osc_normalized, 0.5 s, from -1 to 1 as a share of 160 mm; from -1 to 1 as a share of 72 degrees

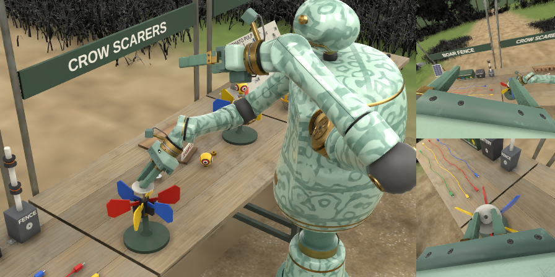R 541 -43 224, 63 30 -72, 42 -91 0, 25. L 348 257 736, 84 -45 -32, -55 -73 -42, 110. Base. Camera 299 1385 1221, 3 -86 -51, -100 -3 0

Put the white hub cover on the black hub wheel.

[0.002, 0.001, -0.162, 0.000, 0.000, 0.000, 1.00, 0.000, 0.000, 0.000, 0.000, 0.000, 0.000, -1.00, 0.000, 0.000, 0.000]
